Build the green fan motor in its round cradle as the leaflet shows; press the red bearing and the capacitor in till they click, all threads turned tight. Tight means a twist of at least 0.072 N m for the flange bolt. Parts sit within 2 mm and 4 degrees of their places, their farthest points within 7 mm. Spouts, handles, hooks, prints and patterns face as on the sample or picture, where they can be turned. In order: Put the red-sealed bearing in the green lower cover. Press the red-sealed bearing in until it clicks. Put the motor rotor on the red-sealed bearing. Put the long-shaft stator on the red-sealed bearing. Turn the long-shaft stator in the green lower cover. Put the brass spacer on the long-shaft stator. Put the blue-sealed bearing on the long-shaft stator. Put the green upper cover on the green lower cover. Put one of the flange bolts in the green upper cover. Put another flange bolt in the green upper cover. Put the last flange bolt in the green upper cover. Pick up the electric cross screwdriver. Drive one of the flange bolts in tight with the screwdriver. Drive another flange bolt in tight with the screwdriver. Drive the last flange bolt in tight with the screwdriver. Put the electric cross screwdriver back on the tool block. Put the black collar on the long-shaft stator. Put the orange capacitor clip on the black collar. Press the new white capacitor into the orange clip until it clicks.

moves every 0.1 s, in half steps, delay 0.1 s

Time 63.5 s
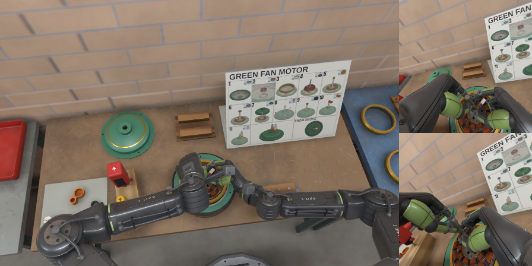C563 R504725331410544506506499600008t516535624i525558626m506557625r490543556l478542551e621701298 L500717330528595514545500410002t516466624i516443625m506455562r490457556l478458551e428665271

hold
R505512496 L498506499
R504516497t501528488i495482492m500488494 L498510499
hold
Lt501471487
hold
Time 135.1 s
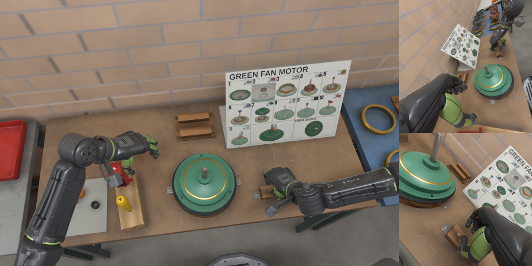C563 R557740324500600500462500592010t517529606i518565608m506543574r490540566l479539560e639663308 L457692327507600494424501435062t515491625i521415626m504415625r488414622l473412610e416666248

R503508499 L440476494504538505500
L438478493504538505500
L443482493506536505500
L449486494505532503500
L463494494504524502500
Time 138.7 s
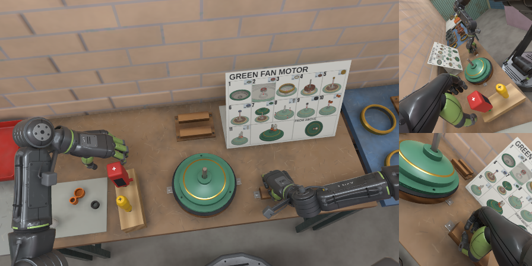C563 R557747324500600500462500593001t517534606i518558608m506543574r490540566l479539560e638668307 L435689326500600500404500474062t515492625i521415626m504415625r488414622l473412610e418665254

Ri501495500
Rt500502500i500499499r500500499
Rt501505499i501498498m500500497r500500497l500500498
Rt500505500i500498500m500501500r500501500l500499500
Ri500500501m500500501r500500501
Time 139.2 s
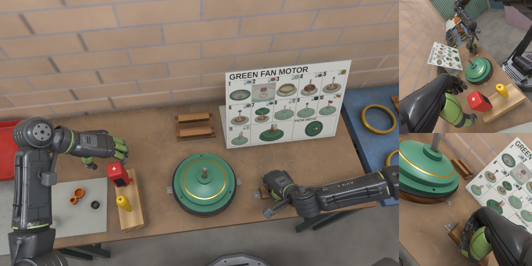C563 R558747324500600500462500593000t517533606i519553607m506543574r490540565l479539559e638668307 L435689326500600500404500474062t515492625i521415626m504415625r488414622l473412610e418665254

Rt500502499i500498499m500500501r500500501
Ri501497498m500500497r500500497l500501498
Rt501503498i501495498m500500497l501500497
Ri501496498m500500497r500500497l501500497
Rt500504498i500496498m500500497r500500497l501500498
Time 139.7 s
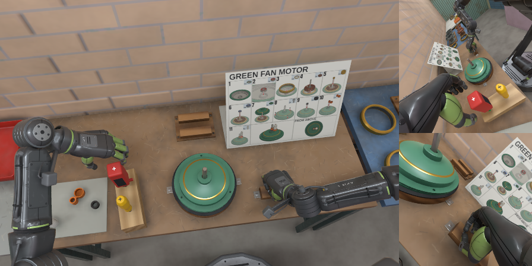C563 R557747324500600500462500592000t518534607i519553608m506544571r490540564l479539558e638668307 L435689326500600500404500474062t515492625i521415626m504415625r488414622l473412610e418665254

hold
Rm500500497r500501498l500501498
hold
hold
Rm500501499r499501498l500501499
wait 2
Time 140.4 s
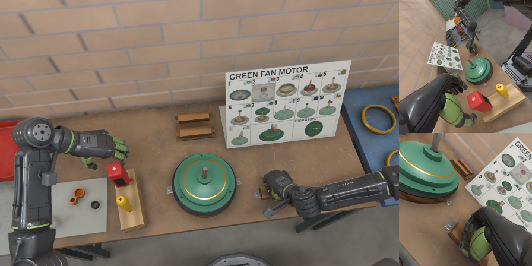C563 R557747324500600500462500593000t517534607i519553608m507544567r490541559l479540554e638668307 L435689326500600500404500474062t515492625i521415626m504415625r488414622l473412610e418665254

R501490498
R501482498
R502476501500502500500
R503470499500504500500e500480504
R500450500500510500500e498470508
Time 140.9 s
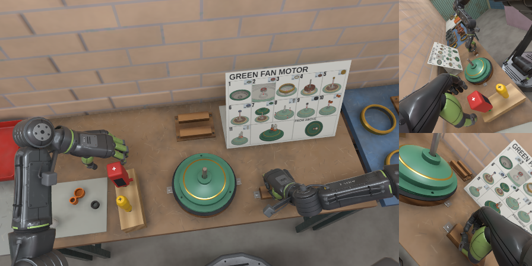C563 R557743325500600500463500593000t517534607i519553608m507545566r490541559l478541554e639667308 L435689326500600500404500474062t515492625i521415626m504415625r488414622l473412610e418665254

R497430505500516500500e490462511
R492408511500522500500e484454514
R484396517500526500500e475448518
R475396523501526498500e463446523
R467398528501526498500e449446523 Le501500503
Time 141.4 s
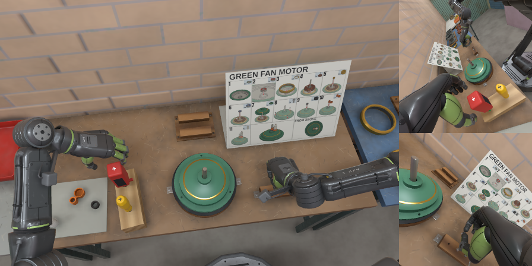C563 R555721328500600500481500598000t517534607i519553608m507545566r490541559l478541554e636656311 L435689326500600500404500474062t515492625i521415626m504415625r488414622l473412610e418664254

R456404529500528500500e438450524
R442412524500526500500e420452524
R424438508500526500500
R414472487500526500500
R425520467503526499500
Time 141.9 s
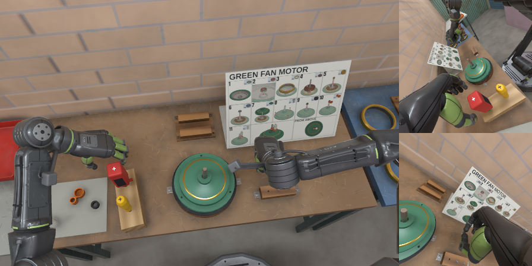C563 R538700333500600500505500600000t517534607i519553608m507545566r490541559l478541554e616643317 L435689326500600500404500474062t515492625i521415626m504415625r488414622l473412610e418665254

R443560454503526499500
R464588456502526501500e419556503 L504496497
R478598464501526503500e437562496
R488594476500524500500
R494586486500522500500
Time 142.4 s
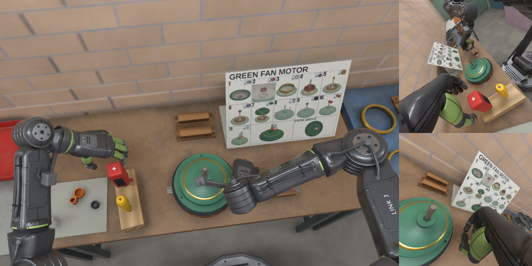C563 R526719323500600500530500595000t517534607i519553608m507545566r490541559l478541554e592654319 L435689326500600500404500474062t515492625i521415626m504415625r488414622l473412610e418665254

R499566493500514500500
R502544496502508501500
R504528497
R504518497
hold
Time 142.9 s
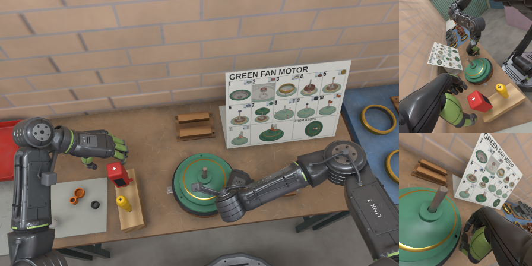C563 R525734322500600501539499592000t517534607i519553608m507545566r490541559l478541554e586666317 L435689326500600500404500474062t515492625i521415626m504415625r488414622l473412610e418664254

R501500498
hold
hold
R501512498
R499524497e493510496
R499524497e488506496
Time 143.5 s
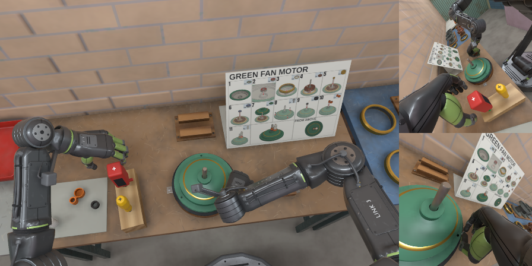C563 R525737322500600500539500592000t517534607i519553608m507545566r490541559l478541554e586667317 L435689326500600500404500474062t515492625i521415626m504415625r488414622l473412610e418664254

R499518497e495508497
R501514498e495508497
R503508499e496506498
R504506500
R504506500
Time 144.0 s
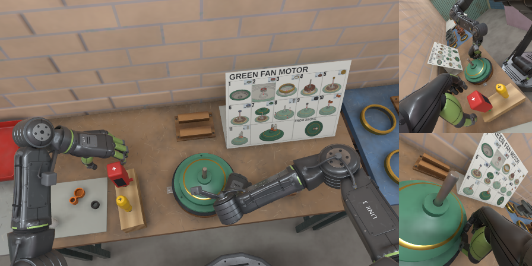C563 R524741322500600501539499592000t517534607i519553608m507545566r490541559l478541554e585669316 L435689326500600500404500474062t515492625i521415626m504415625r488414622l473412610e418664254

hold
R503500499i501495497
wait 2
Rt500502499i501498498
Rt499500500i500499500
Rt500498500i500502500
Rt500495500i499505500
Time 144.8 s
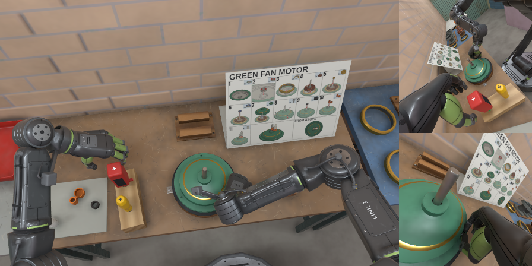C563 R525742322500600501539499592000t517534607i519553608m507545566r490541559l478541554e585670316 L435689326500600500404500474062t515492625i521415626m504415625r488414622l473412610e418664254

Rt500492500i498512500m500500502r500500502l500500501
Rt500497500m500498504r500498503l500500502
Rm500499505r501498503l500500503
Rm500500505r500498503l500500502
Rr500500502l500500502
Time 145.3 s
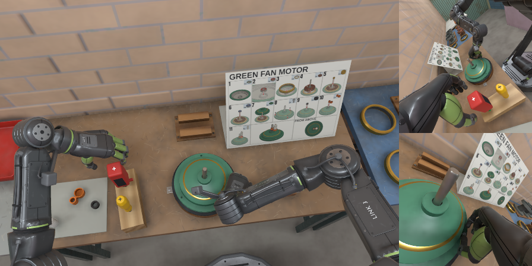C563 R525742322500600501539499592010t517529607i517565608m507543571r490539562l478541556e585670316 L435689326500600500404500474062t515492625i521415626m504415625r488414622l473412610e418664254

Rm500500502r500500502
Rm500500501r500500502l500500501
Ri500499499r500500502l500500501
R501488498r500501502l501498502
R503472499500498500500
R522466500498492499500l501499501
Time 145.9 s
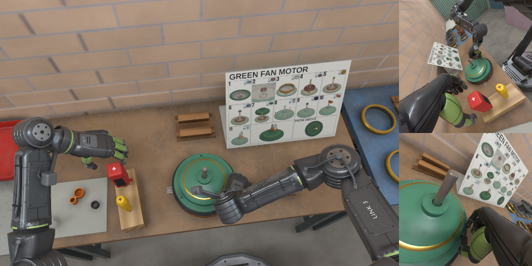C563 R525741322500600501539499592010t517529607i518565608m507544574r490540566l478540559e585670316 L435689326500600500404500474062t515492625i521415626m504415625r488414622l473412610e418664254

R555472504497482496500
R581482504497472494500e581464513
R598490506497466492500e599458509
R605496507497464492500e606464499
R605500506497464492500e609466490
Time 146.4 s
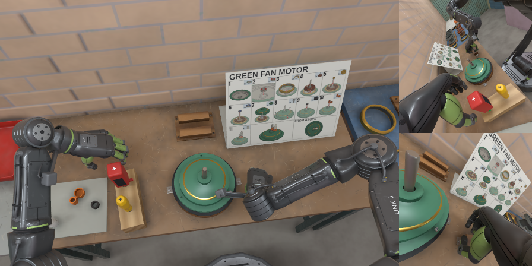C563 R543736323505600499517500599010t517529607i518565608m507544574r490540566l479539559e602661319 L435689326500600500404500474062t515492625i521415626m504415625r488414622l473412610e418664254

R597502504499466493500e602470481
R586506504501470494500e589474477
R568512504501478494500e567484479
R544516503500486496500
R522520500499492497500
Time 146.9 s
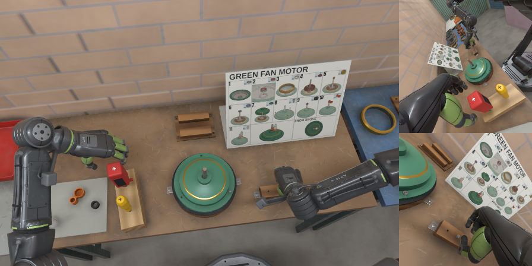C563 R565738325511599502490499600010t517529607i518565608m507544574r490540566l479539559e628654314 L435689326500600500404500474062t515492625i521415626m504415625r488414622l473412610e418664254

R507516499
R504510497
hold
R503500499
hold
hold
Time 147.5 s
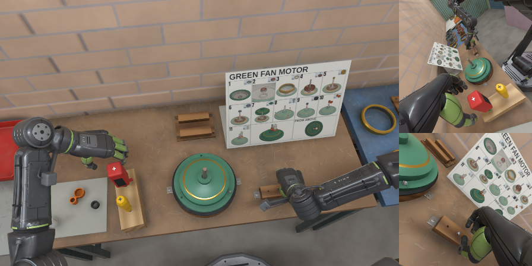C563 R567741325512599501488500599010t517529607i518565608m507544574r490540566l479539559e631656313 L435689326500600500404500474062t515492625i521415626m504415625r488414622l473412610e418664254

R498508499
R496516498
R498518499
R500516500e501520498
R501512498e509522496
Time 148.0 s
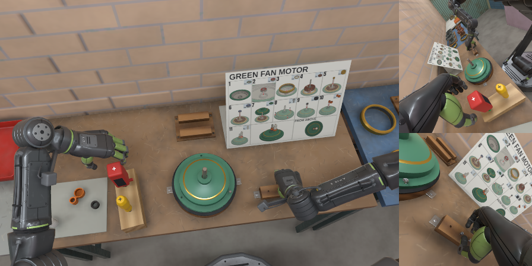C563 R566745326512599501488500599010t517529607i518565608m507544574r490540566l479539559e629658313 L435689326500600500404500474062t515492625i521415626m504415625r488414622l473412610e418664254

R504508497e507520495
Re502512496
R501500498
hold
hold
Rt500505500i500495500
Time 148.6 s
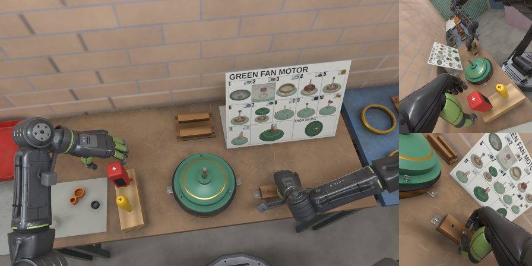C563 R566746325512599501488500599010t517529607i518565608m507544574r490540566l479539559e630662312 L435689326500600500404500474062t515492625i521415626m504415625r488414622l473412610e418664254

hold
hold
Ri501495500
Rt500501500i500495500
Rt500501500i500495500
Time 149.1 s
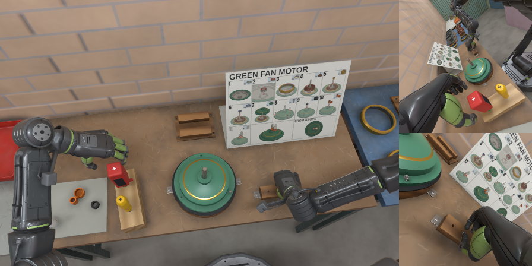C563 R566746325512599501488500599002t517534607i518558608m507544574r490540566l479539559e630662312 L435689326500600500404500474062t515492625i521415626m504415625r488414622l473412610e418664254

Rt500503500i500495500
Ri501495500
Rt500501500i500498500
Rt501501498i501498498r500500499
Rt501502497i501497497m500500497r500500497l500500498
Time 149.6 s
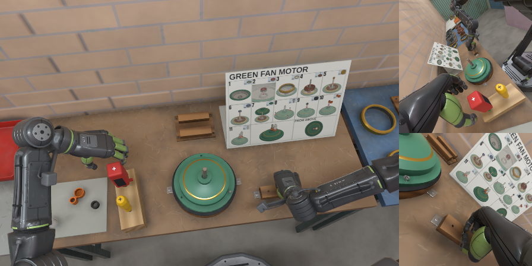C563 R566746325512599502488500599000t517535607i519554609m507544574r490540566l479539559e630662312 L435689326500600500404500474062t515492625i521415626m504415625r488414622l473412610e418664254

Rt501504498i501496498
Rm500500497r500500497l500500497
Rm500500497r500500497
Rm500500497r500500497l501501498
Rm500500497l500501498
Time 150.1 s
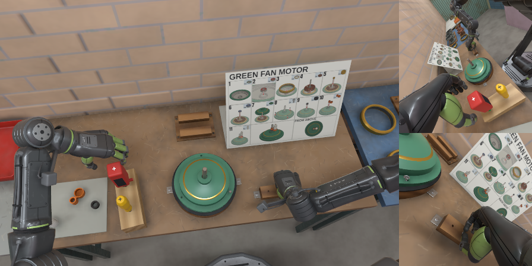C563 R566746325512599501488500599000t518535607i519554608m507544569r490540562l479539556e630662312 L435689326500600500404500474062t515492625i521415626m504415625r488414622l473412610e418664254

hold
Rm500500498r500501499l500501498
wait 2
R503490499r499501499
R503482499
R501478498500498500500
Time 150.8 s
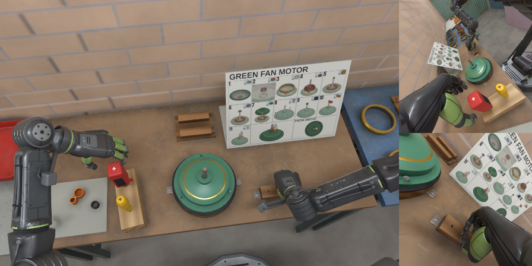C563 R566745325512599502488500599000t518535607i519554608m507544566r490541559l479541553e631662312 L435689326500600500404500474062t515492625i521415626m504415625r488414622l473412610e418664254

R497476492
R484474478500494500500
R467472460500490500500
R448472444500488500500e444498520
R432472435500486500500e423500525
